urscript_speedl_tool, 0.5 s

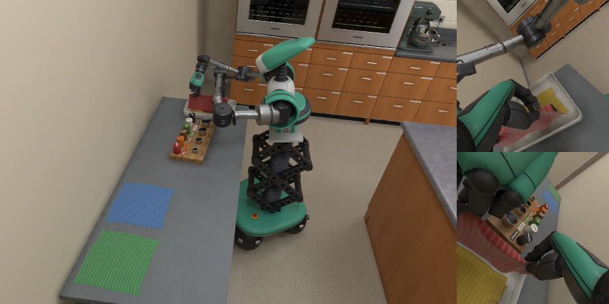R -127 1037 1847, -19 98 2, -10 0 -99, 0, tips 14 38 125, 25 48 125, 6 51 126, -10 43 56, -22 42 51. L 34 1018 1834, 0 100 0, -9 0 -100, 0, tips 16 -41 123, 23 -56 125, 7 -55 124, -10 -43 56, -22 -42 51. Base. Camera 1190, 4 62 78, 100 -7 0

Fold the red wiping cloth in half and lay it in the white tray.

speedl(in_tool([0.001, -0.011, 0.020, 0.00, 0.00, 0.00]), a=5) # right
rq_move(254) # right
set_thumb([0.000, 0.000, 0.000]) # right
set_index([0.000, 0.000, 0.000]) # right
set_middle([0.000, 0.000, 0.000]) # right
set_ring([0.000, 0.000, 0.000]) # right
set_little([0.000, 0.000, 0.000]) # right
speedl(in_tool([-0.001, -0.011, 0.034, 0.00, 0.00, 0.02]), a=5) # left
rq_move(255) # left
set_thumb([0.000, 0.000, 0.000]) # left
set_index([0.000, 0.000, 0.000]) # left
set_middle([0.000, 0.000, 0.000]) # left
set_ring([0.000, 0.000, 0.000]) # left
set_little([0.000, 0.000, 0.000]) # left
set_base([0.000, 0.000, 0.000])
